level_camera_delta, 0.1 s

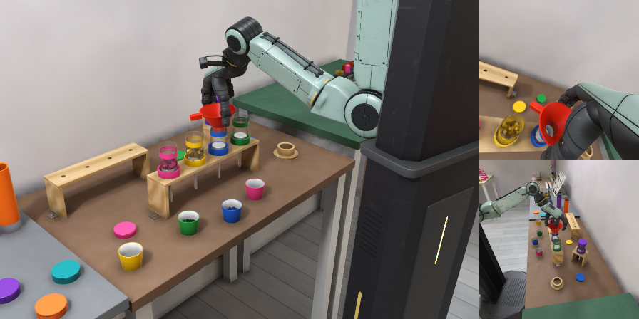R -51 509 1239, -1 100 -2, -39 1 92, 100, tips 19 -3 148, 31 118 150, 8 114 150, -13 50 69. Camera 733, 1 47 89, 100 -2 0

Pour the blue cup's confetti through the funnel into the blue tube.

R499490501500500500514t501494500i500506500m500508500r500498508
